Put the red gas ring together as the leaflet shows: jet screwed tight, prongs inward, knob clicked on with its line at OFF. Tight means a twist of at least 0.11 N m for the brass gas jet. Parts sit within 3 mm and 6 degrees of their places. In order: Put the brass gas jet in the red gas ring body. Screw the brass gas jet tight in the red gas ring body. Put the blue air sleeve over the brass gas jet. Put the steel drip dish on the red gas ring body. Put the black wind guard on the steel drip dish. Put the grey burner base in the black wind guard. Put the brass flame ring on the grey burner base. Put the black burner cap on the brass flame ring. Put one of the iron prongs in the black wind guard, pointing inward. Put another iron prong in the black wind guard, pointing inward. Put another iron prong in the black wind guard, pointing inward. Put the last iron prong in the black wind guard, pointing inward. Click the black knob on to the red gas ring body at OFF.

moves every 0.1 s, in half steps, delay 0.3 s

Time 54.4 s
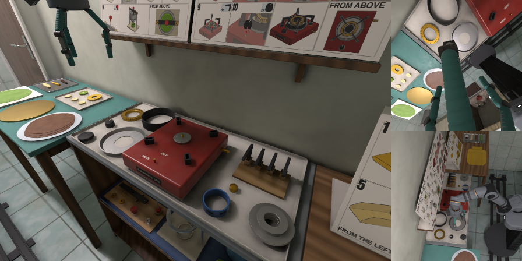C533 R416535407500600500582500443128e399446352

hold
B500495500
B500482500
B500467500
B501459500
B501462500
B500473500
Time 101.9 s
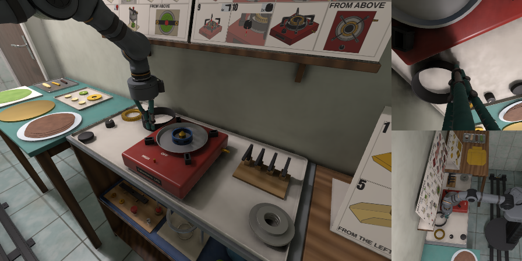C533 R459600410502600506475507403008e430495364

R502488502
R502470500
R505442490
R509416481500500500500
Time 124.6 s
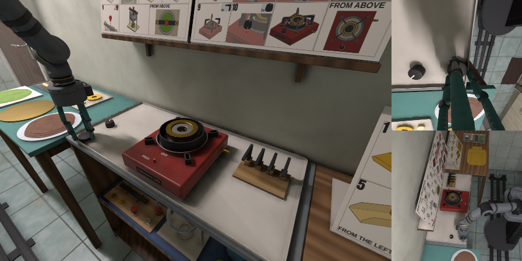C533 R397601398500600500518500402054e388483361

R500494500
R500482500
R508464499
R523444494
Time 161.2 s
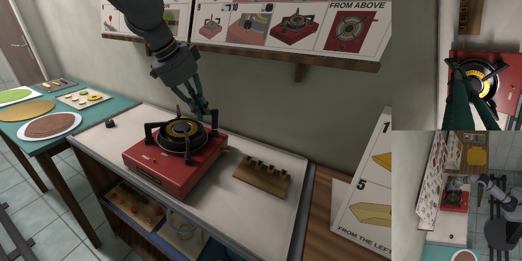C533 R510567377545588517519509402014e435471338

R500500500
R502506500502500500500
R504510498
R502512498502500500500
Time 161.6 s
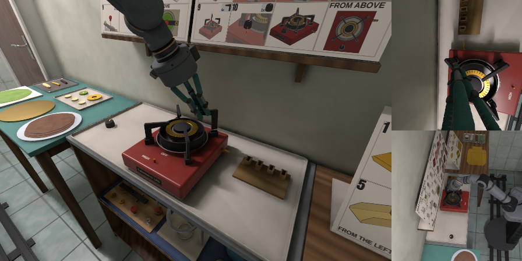C533 R510567378545588517519509402014e435471338

R498508498
R496504496
R492502493500500502500
R493504491
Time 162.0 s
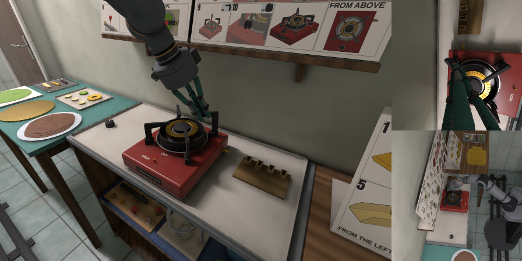C533 R511569377545588518519510402014e436472337

R495504492
R498506498496500502500
R500510504490502503500
R501516510486502503500
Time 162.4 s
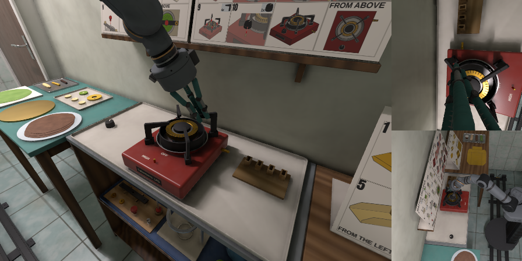C533 R509569376545587519520511403014e435471336

R503518510486500503500
R502512506
R502508502
hold
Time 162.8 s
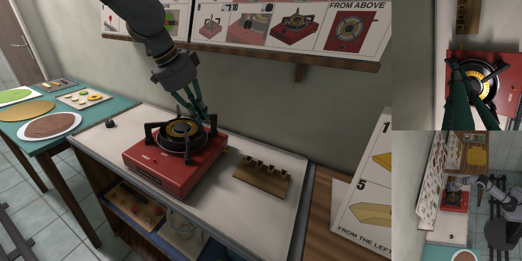C533 R510572378544589511519503402014e437475341

hold
hold
hold
R500500500500500500514
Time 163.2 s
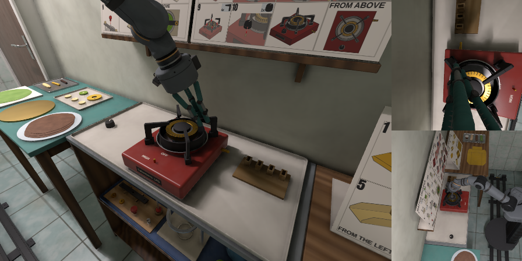C533 R510574378543590510519502402014e438476342

R500500500500500500512
hold
hold
hold
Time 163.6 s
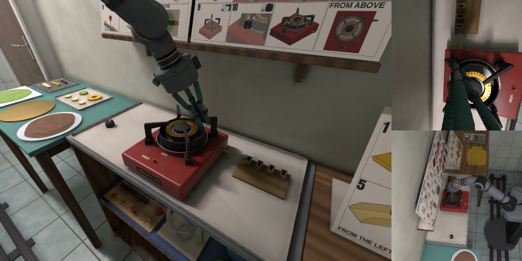C533 R510574378543590510519502402017e438476342

R494488500
R484476501500500500527
R461468507498498502500
R436464519496496506500
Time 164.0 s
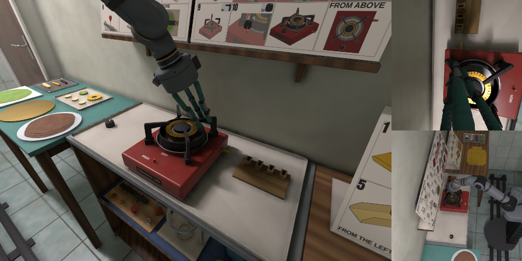C533 R510573378543590510519502402027e437475341

R411472538493494512500
R394484550493494514500
R386494556493492516500e446494526
R384496556493492516500
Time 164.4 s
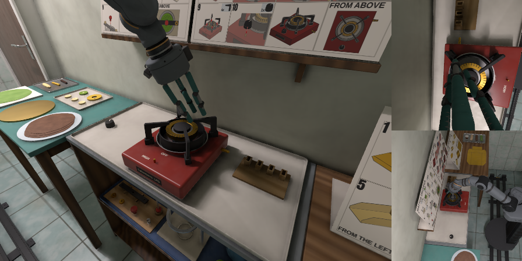C533 R499566381540591510521501402047e429468342

R386500552493492516500
R388502554493492516500
R390502554495492516500
R386502556495492516500
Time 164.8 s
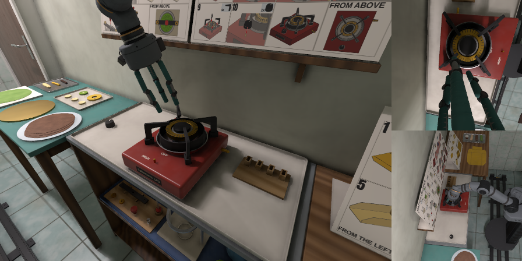C533 R474564393530595507527498404054e417467349

R386506554495490516500
R388514554495490518500
R396534550497492516500
R404554547497494514500
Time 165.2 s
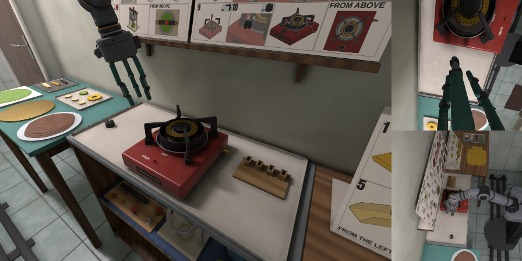C533 R448565405519598504533497406053e408469356

R413576540497494514500
R427592535499494512500
R442592530501494510500e484574529
R454578525501496508500
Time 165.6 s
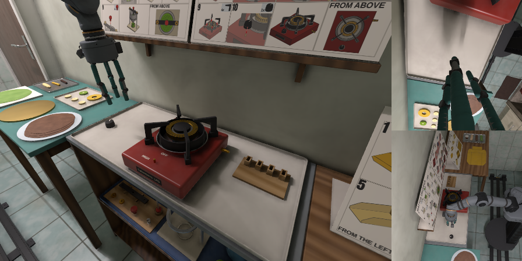C533 R425574416508600500539497408054e402478366

R469556516
R483534511502498502500
R494516506
hold
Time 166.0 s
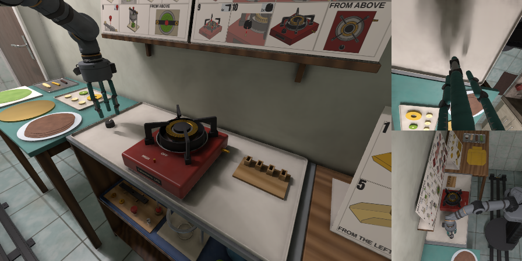C533 R413592421501600499543498410054e399492371

hold
hold
hold
hold
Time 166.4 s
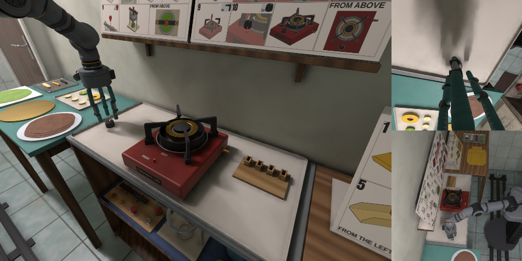C533 R411595422500600499543499410054e399494372

R502500500
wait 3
R500508498
R498518498502500500500
R498530500
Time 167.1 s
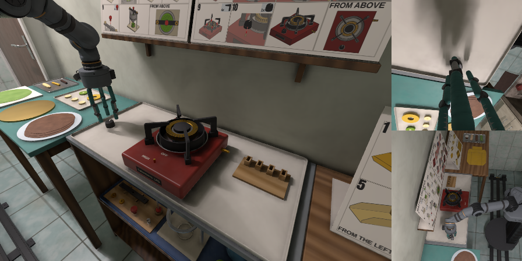C533 R411595422500600500543499410054e399494372

R500534500
R500530500
R502520502500500500460
R500510500500500500460
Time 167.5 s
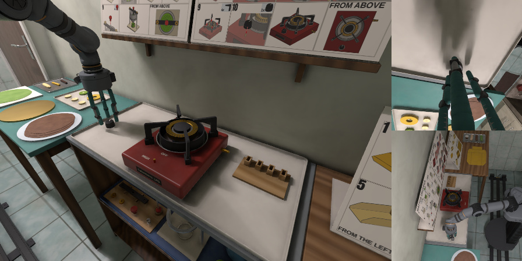C533 R411600422500600500543500410053e399498372

R500502500500500500460
R498500500500500500460
R500500500500500500461
R500500500
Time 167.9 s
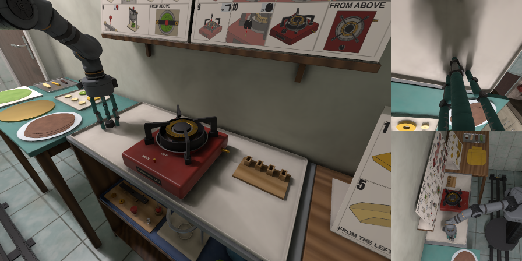C533 R411604422500600500543500410043e399500373

hold
hold
R500498500
R500488500
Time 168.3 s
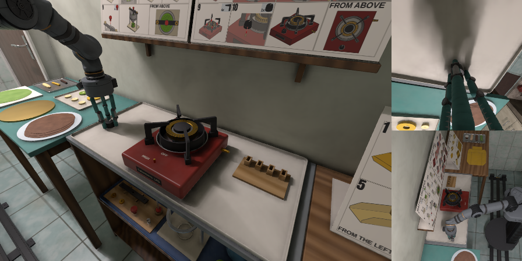C533 R411604422500600500543500410036e399500373

R500476496
R504460478500504500500
R509448457500508500500
R517440433500510500500
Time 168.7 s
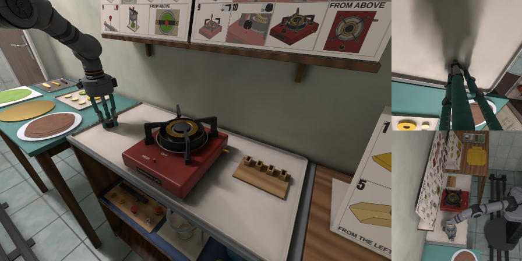C533 R411602422500600500543500410036e399497372

R522438413498514500500
R531444404496518500500
R541454401496518500500e513442439
R553468404496520502500
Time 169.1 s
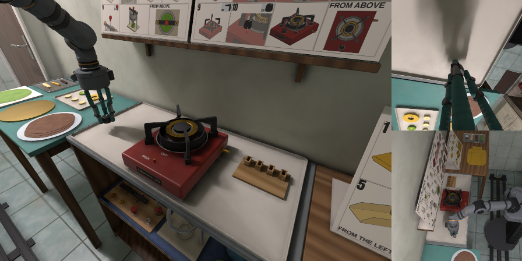C533 R414590411500600502537502407036e399480362

R561480404496522502500
R571492409496524500500
R577498411498524500500
R577500411498524500500
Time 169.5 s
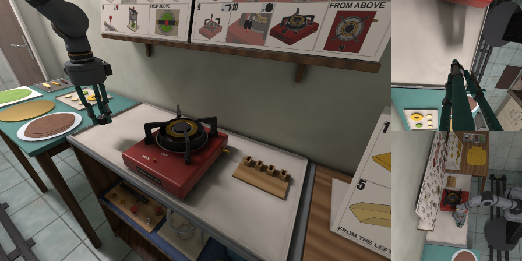C533 R424581390500600502523502403036e403468348

R577500411498524500500
R579502414498524500500
R584502422498524500500
R591500433498524500500e559506468
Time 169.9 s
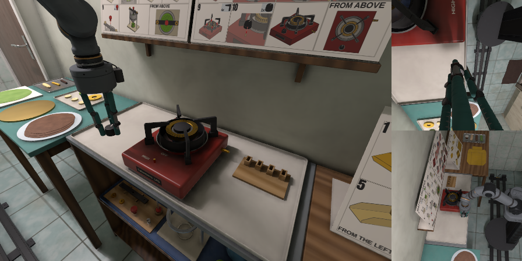C533 R441580370500600501505501400036e414464338

R596500443498524500500e560512474
R589500460498520500500e557514482
R578502478500516498500e547514489
R551506490500510498500e532516496
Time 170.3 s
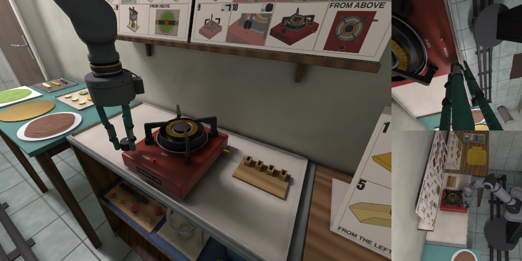C533 R460581354500600501486501401036e428464331

R527508494
R510508497500502498500
R502506500
hold
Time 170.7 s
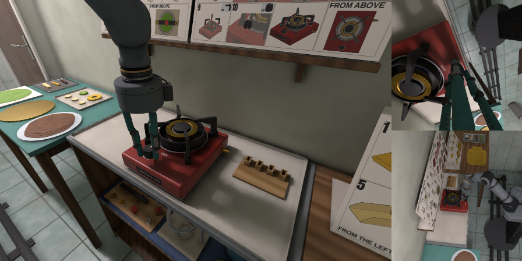C533 R474581349500600500476500403036e436468329

R500502500
hold
hold
R500506500500498500500
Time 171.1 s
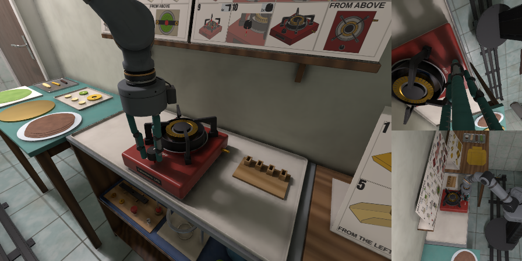C533 R475583349500600500476500403036e436468329

R500514502
R500518502
R498520500
R500520500
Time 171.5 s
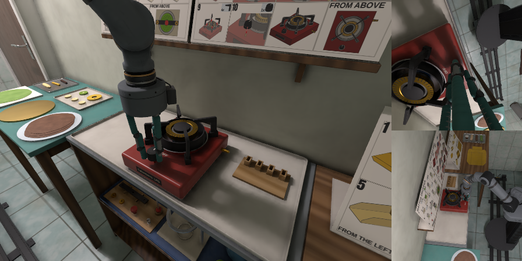C533 R475584349500600500476500403036e437469330

R500518500
R500510500
R500510500500500500500
hold
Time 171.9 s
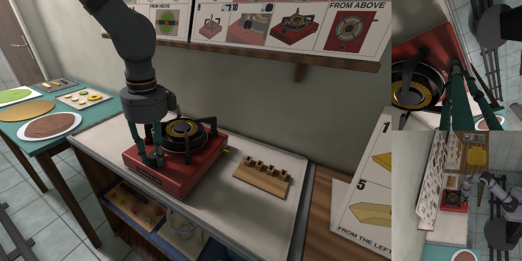C533 R475588349500600500476500403036e438472331

hold
R500502500
R500498500
R500496500
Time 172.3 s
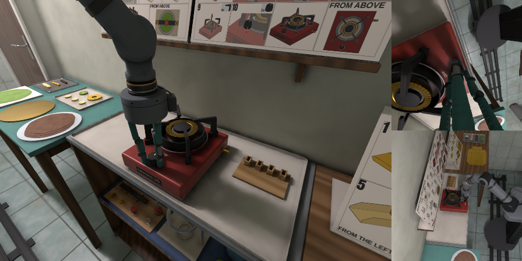C533 R475588349500600499477500403036e438472331

hold
hold
R500496500502500500514
R500496500502500500512
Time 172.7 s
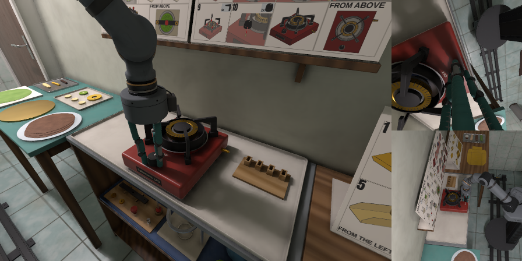C533 R475588349500600499477499403036e438471331

hold
R500500500
hold
hold
R500494500
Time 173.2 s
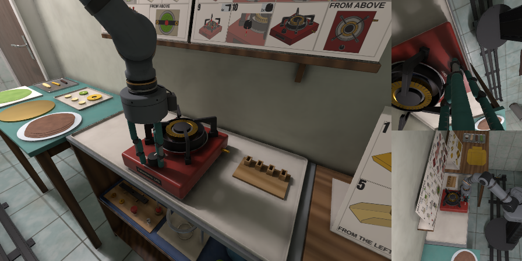C533 R475587349500600500477500403048e438471330

R500480500
R496460496
R489436485
R480422472500500500540
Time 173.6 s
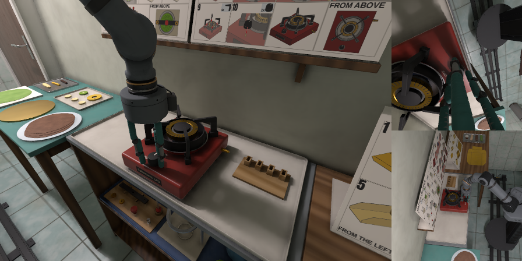C533 R475586349500600500477500403048e438470330

R473422462498500500540
R475438462498500502540
R484458475498500502535
R491478487
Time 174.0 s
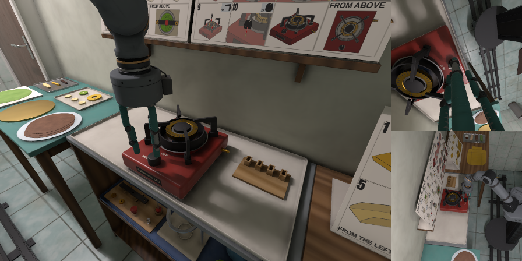C533 R472572345501600501477501403052e429458324

R496492494
hold
hold
hold
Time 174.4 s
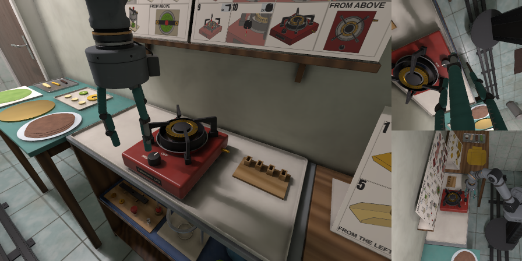C533 R469563340500600500477500403085e426453321

hold
hold
hold
hold
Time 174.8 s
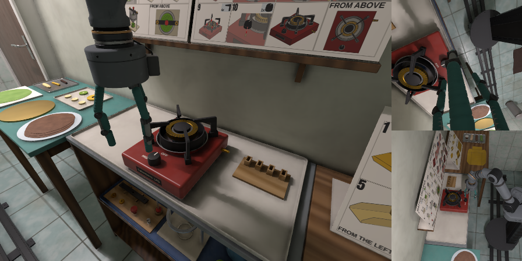C533 R469564340500600500477500403090e426454321

hold
hold
hold
hold
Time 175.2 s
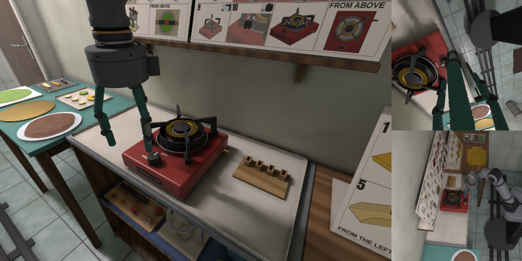C533 R469564340500600500477500403090e426454321

hold
hold
hold
hold
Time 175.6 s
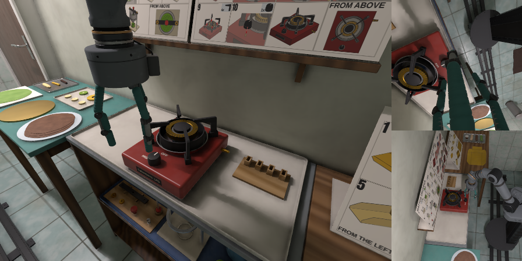C533 R469564340500600500477500403090e426454321

done
